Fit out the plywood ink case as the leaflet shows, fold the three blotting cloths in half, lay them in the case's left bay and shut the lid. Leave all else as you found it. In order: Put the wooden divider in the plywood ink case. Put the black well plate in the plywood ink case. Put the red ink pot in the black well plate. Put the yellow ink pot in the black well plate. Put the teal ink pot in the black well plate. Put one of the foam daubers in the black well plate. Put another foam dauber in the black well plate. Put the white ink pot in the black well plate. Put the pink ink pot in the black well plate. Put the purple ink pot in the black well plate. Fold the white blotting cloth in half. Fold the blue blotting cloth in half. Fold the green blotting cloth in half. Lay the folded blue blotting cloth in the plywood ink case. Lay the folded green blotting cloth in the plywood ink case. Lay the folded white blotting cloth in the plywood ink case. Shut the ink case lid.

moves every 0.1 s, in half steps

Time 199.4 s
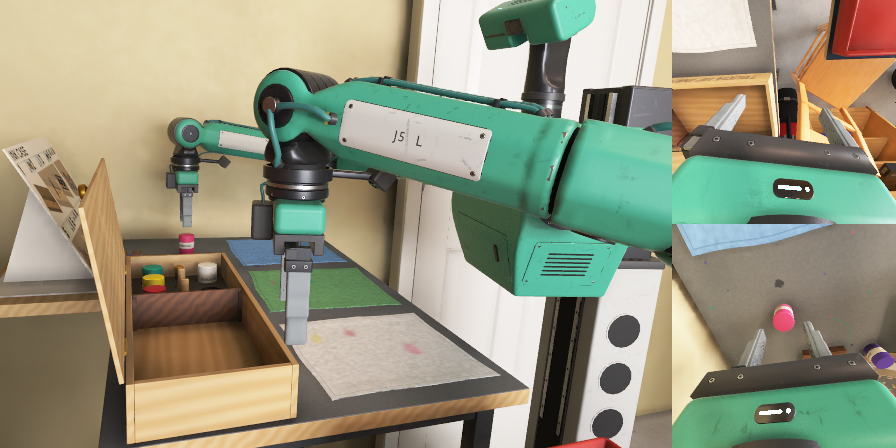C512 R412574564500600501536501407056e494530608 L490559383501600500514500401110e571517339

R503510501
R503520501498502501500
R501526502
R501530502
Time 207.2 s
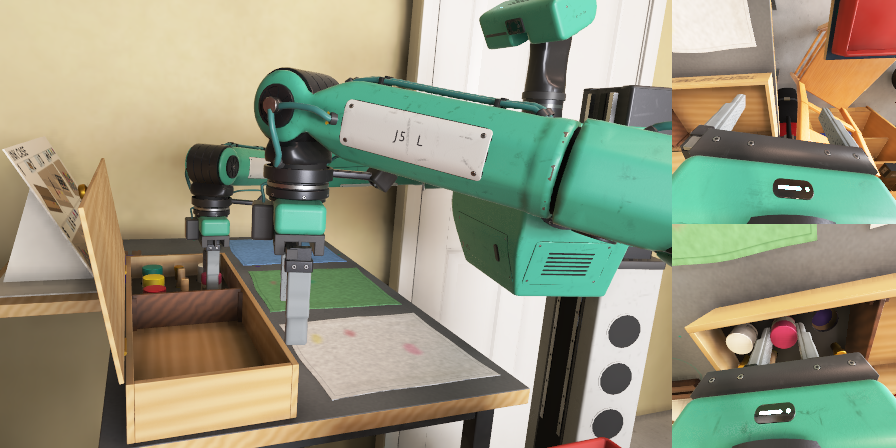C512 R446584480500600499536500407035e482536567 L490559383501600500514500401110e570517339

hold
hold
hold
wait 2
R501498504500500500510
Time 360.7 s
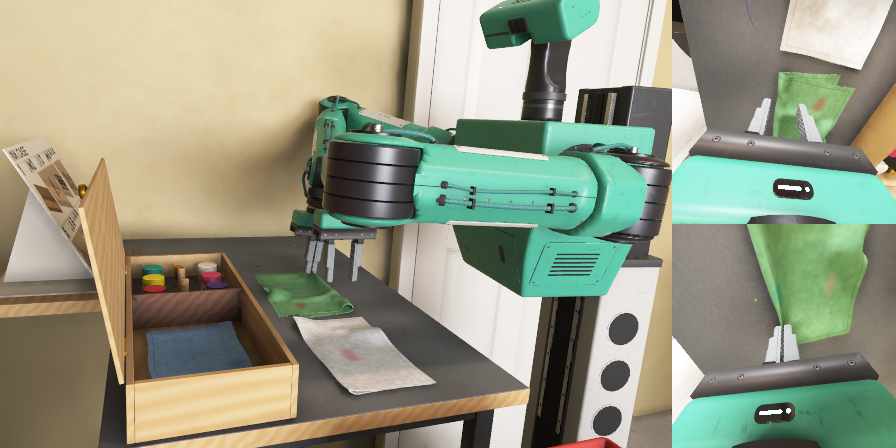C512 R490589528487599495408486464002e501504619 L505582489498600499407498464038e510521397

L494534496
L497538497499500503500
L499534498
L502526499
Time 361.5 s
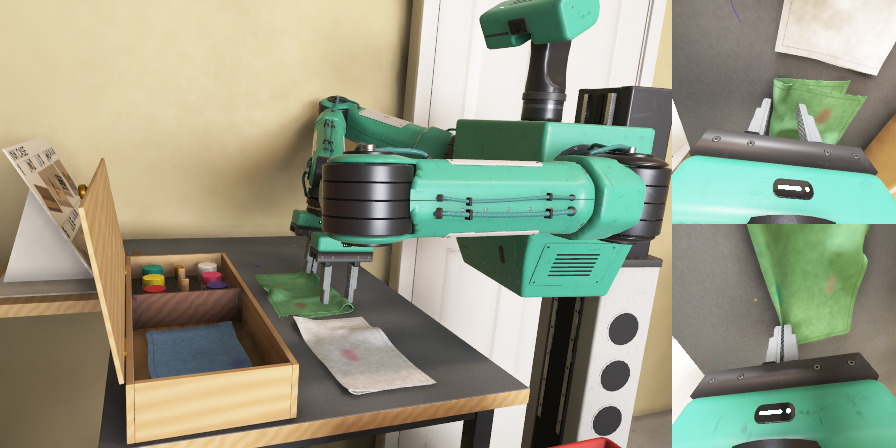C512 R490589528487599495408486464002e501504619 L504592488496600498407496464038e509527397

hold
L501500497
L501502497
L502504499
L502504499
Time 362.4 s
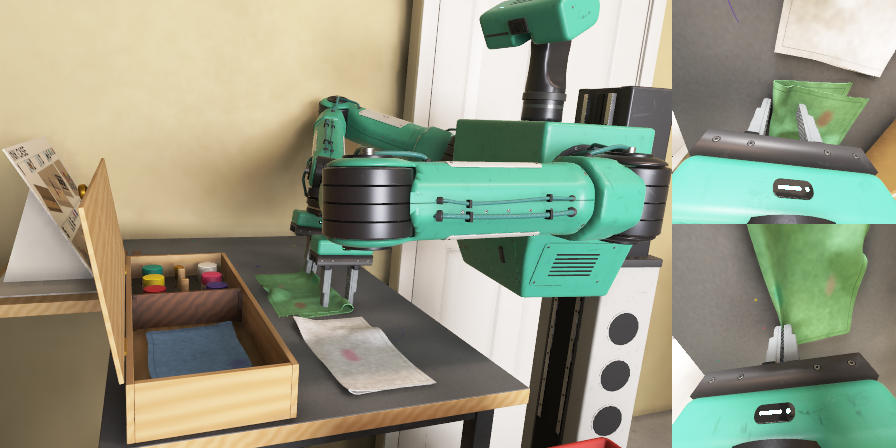C512 R490589528487599495408486464002e501504619 L504593488496600498407496464038e509527397

L502504499
hold
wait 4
L502502499500500500497
L504502501
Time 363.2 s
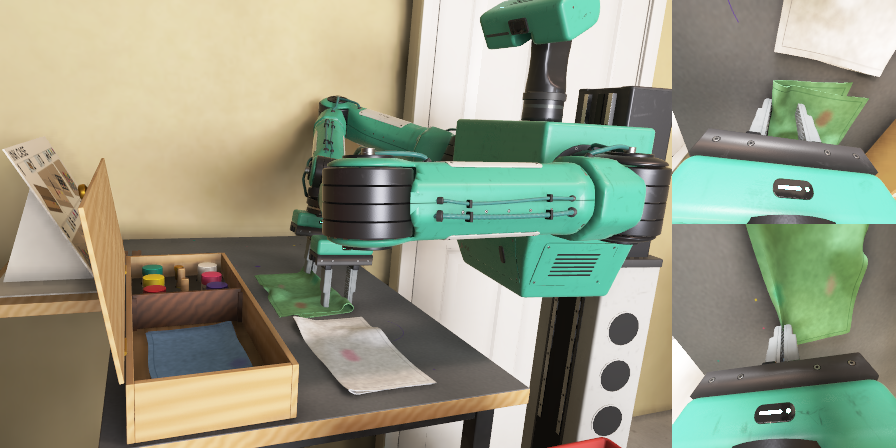C512 R490589528487599495408486464002e501504619 L504593488497600498407496464035e509528397

L506502500501500502496
L509504501
L509504501502500499495
L509502501
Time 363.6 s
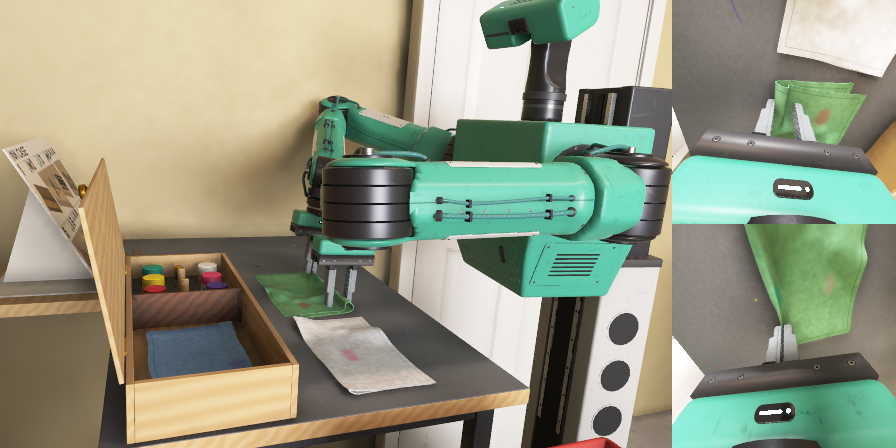C512 R490589528487599495408486464002e501504619 L505593488496600498407495464027e509528398

L509502501499500498497
L509504501
L509504501502500499495
L508504499502500499500
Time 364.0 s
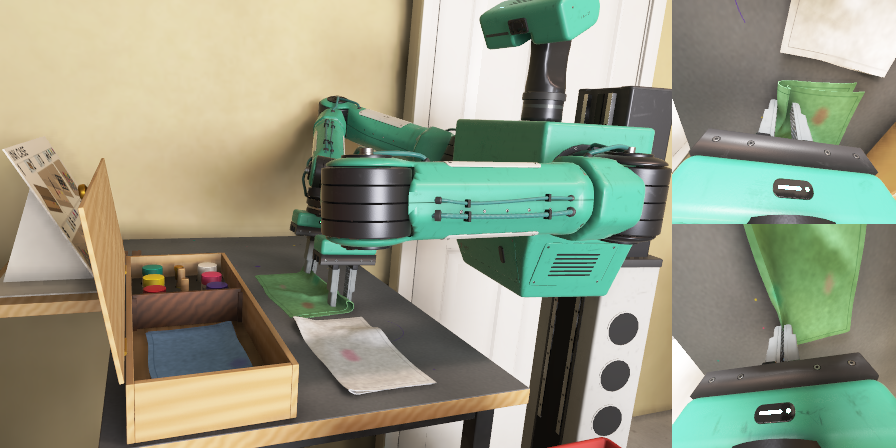C512 R490589528487599495408486464002e501504619 L506593489496600498407495464019e509528398

L510504499502500499496
L511504501
L511504501499500498492
L511502503499500498492
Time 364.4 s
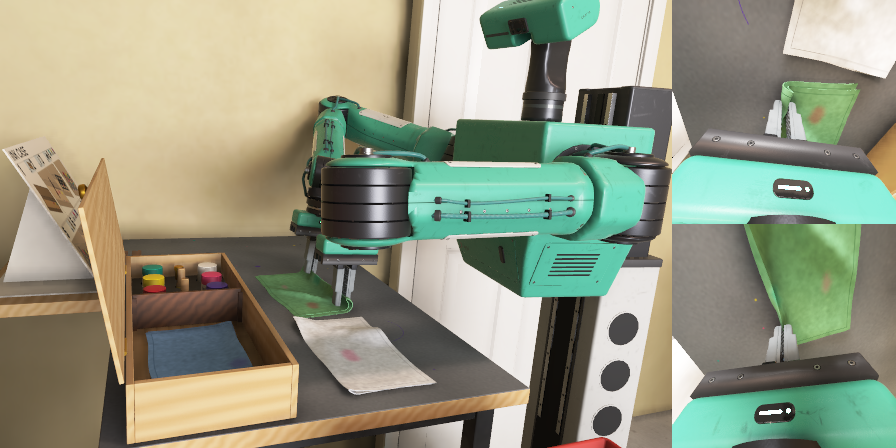C512 R490589528487599495408486464002e501504619 L506593489496600498407495464008e509527398

L513504502
L513504502
L513504502
hold
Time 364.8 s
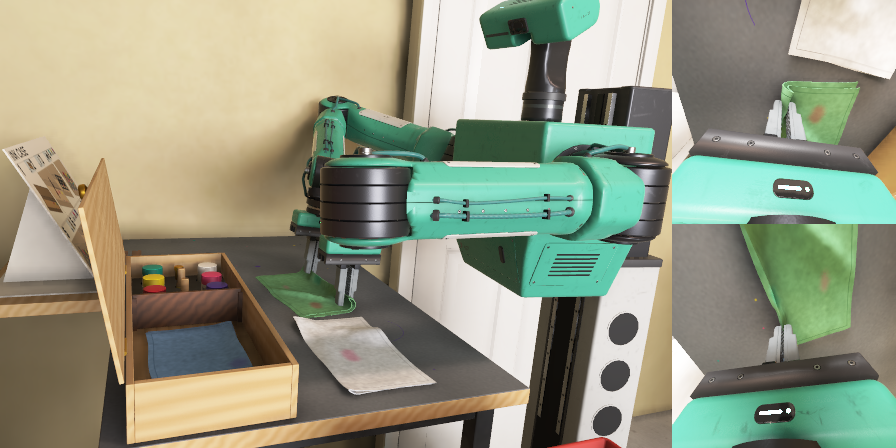C512 R490589528487599495408486464002e501504619 L508593490495600498407495464008e509528399

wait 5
L506502498
hold
hold
hold
hold
R502494499499500498500 L504494499
R502490499501498496500 L501486497500498500500
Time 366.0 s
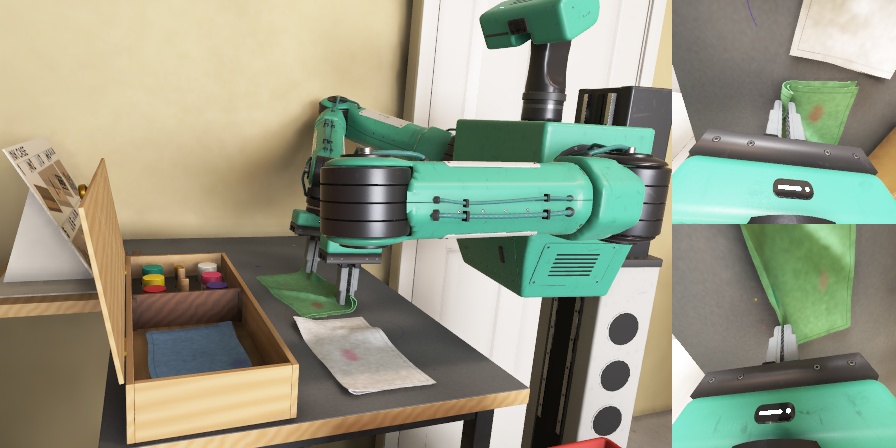C512 R490589528488599495408487464002e501504619 L508592490496600498407496464006e509527399

R501486497503496495500 L497478497501496502495
R501482496504496492500 L494472496499494503500
R499476496504496492500 L494468494
R496472495503498495500 L492464494
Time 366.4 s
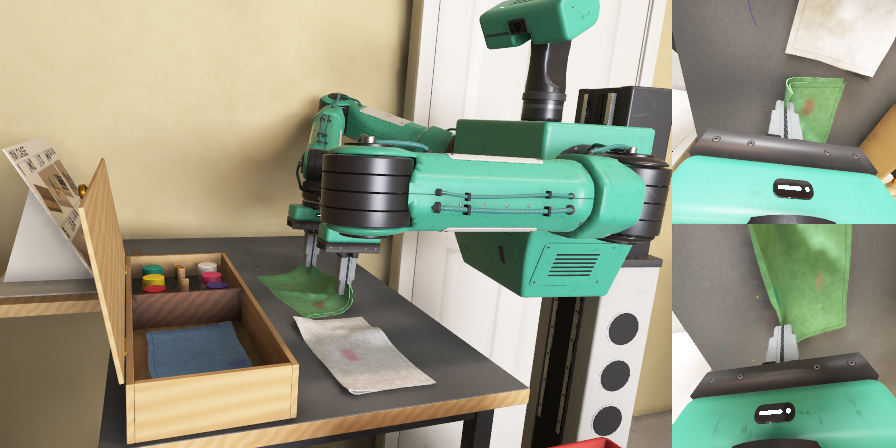C512 R489585528493600497408493461002e501502618 L506586489495600498408494461002e509524398

R491464492501500497500 L487458492
R486460490 L484456488
R485458486501502497500e496478489 L481458485502502499500
R485460486e496476487 L481460487
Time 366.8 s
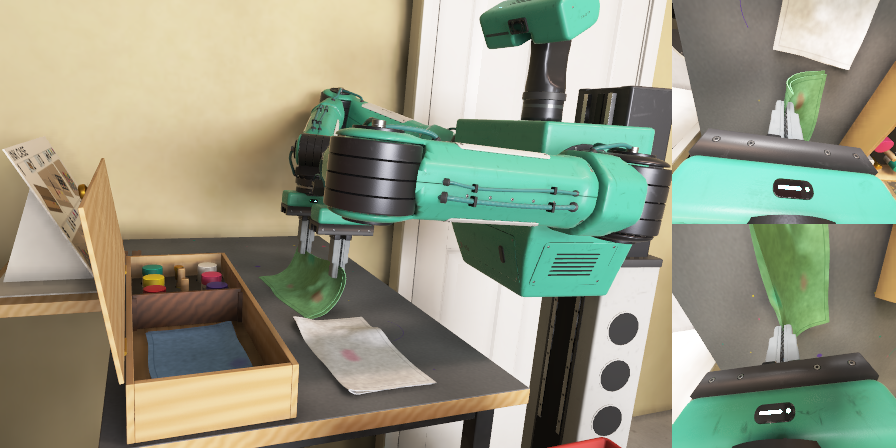C512 R486577526495600498408495462002e501499617 L502578487495600498408495462002e510520396

R486462488 L481462487
R484462490 L484462488
R484462490500502500500 L484462488499502498500
R484462488501502497500 L483462487
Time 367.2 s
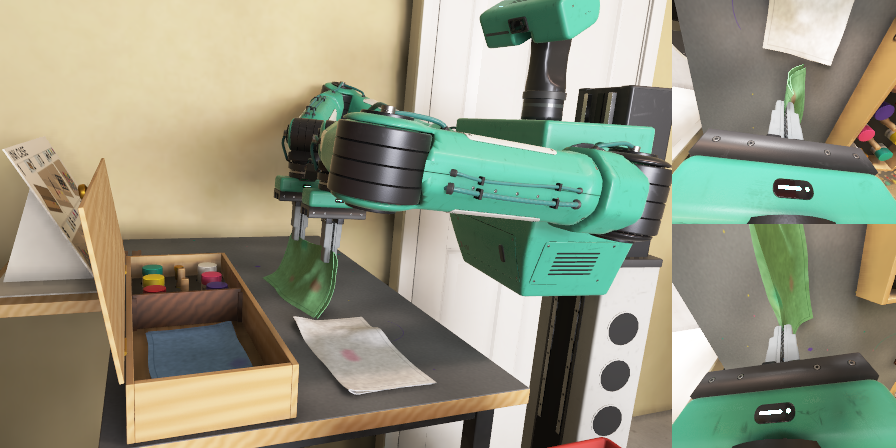C512 R482569524495600498407495463002e501495615 L498570485496600498407496463002e511516394

R485462486 L482462485501502497500
R485462486502502499500 L482462485
R487462485 L485462486
R489462485500502500500 L487462485500502500500
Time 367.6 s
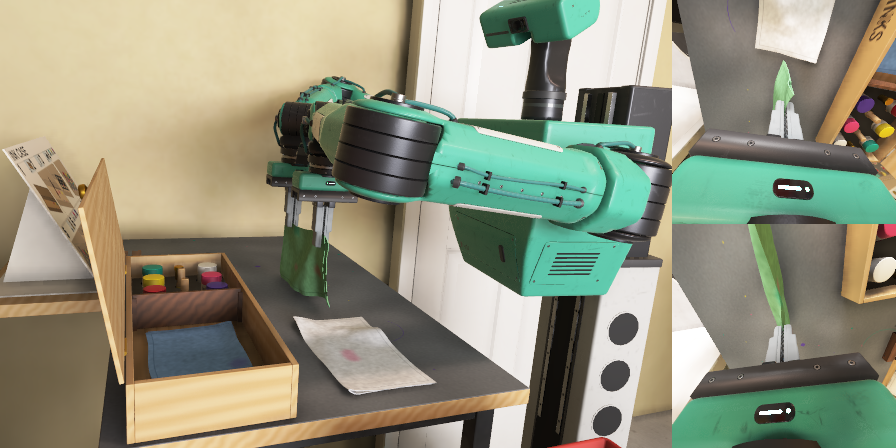C512 R479562521496600499407496464002e500492612 L494562482497600499407497463002e513513392

R488462483e496480482 L488464481e509480489
R489462480e497476478 L489464478
R490462476 L490464476
R492464475 L492464475499500503500
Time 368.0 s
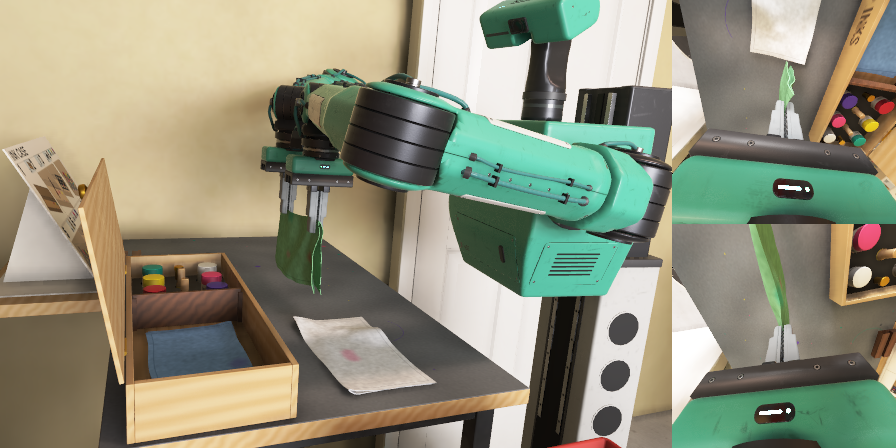C512 R476554517496600499407496464002e500487608 L492555477497600499407497464002e515509389

R490464476 L490464476
R492464475499500503500 L490464476
R490464476 L492464475
R492464475 L492464475
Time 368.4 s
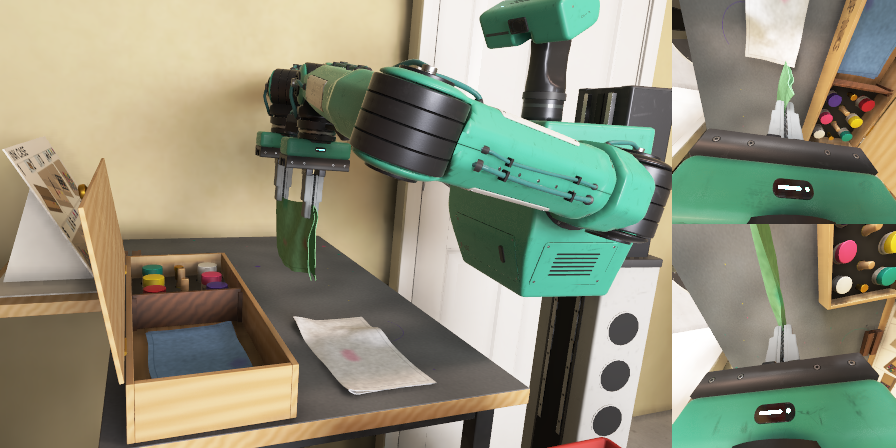C512 R474547512496600498407495464002e499484604 L489547472496600499407496464002e518505386

R493468479 L493468479
R494474483 L494474483
R496482487 L496482489
R499486492 L498486492
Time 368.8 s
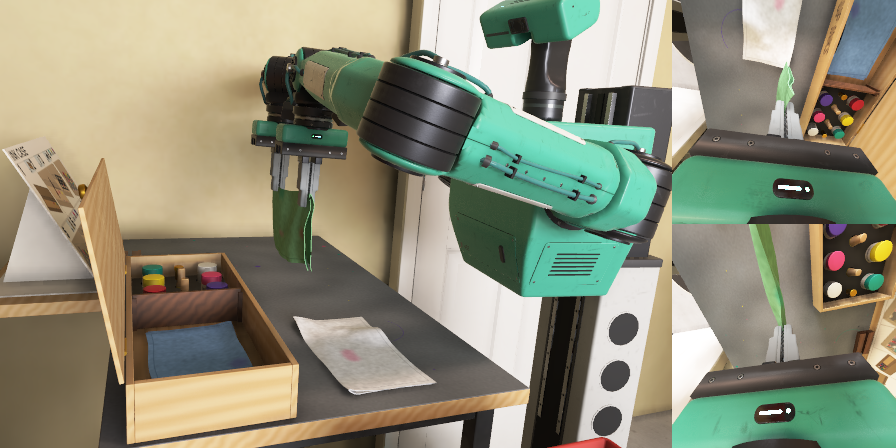C512 R472542508496600498407495464002e498482600 L488543469496600499407496464002e519503384

R501492496 L501492496
hold
hold
hold
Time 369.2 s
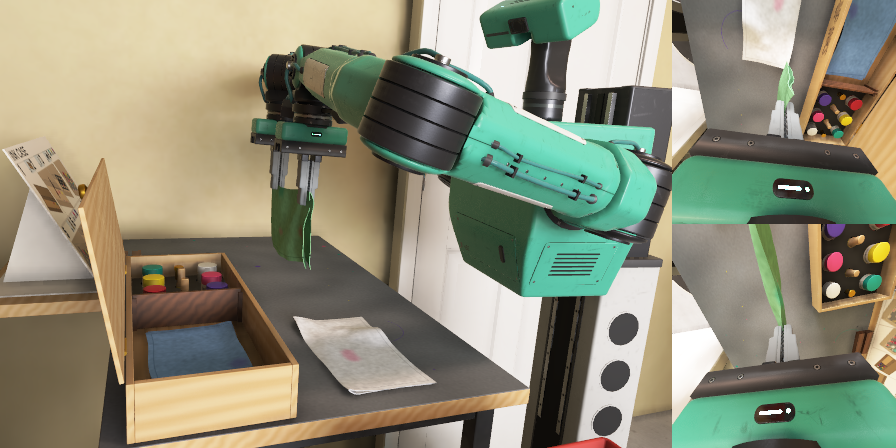C512 R472541508495600498407495464002e498482600 L488542469496600499407496464002e520503383

hold
hold
hold
hold
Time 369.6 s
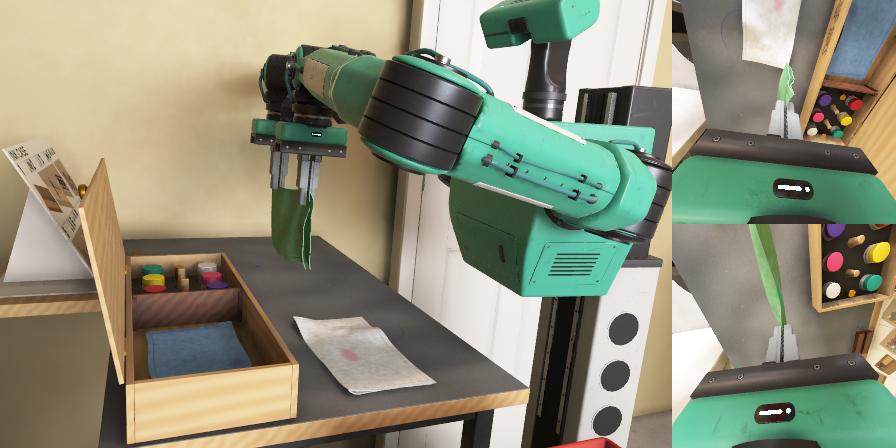C512 R472542508495600498407495464002e498482600 L488542469496600499407496464002e520503383

hold
hold
hold
hold
hold
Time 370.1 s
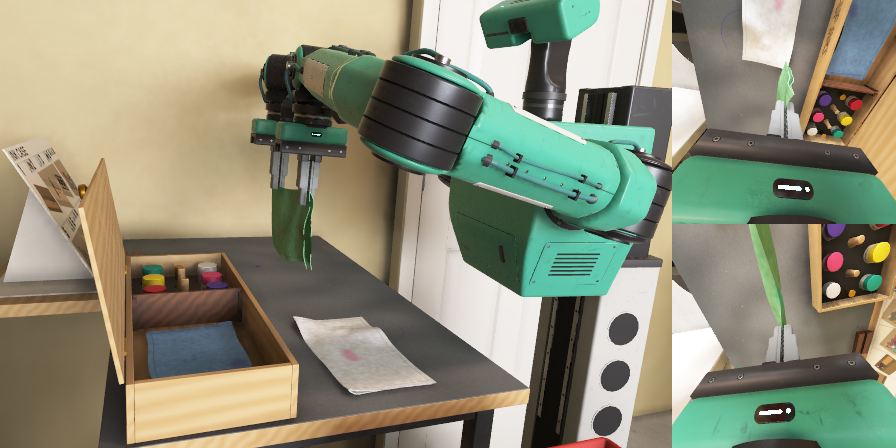C512 R472542508495600498407495464002e498482600 L488542469496600499407496464002e519503383

R499498490 L499498490501500502500
R495498478 L495498478
R493498465501500502500 L492498463
R490496455499500503500 L489498453499500503500e520500470
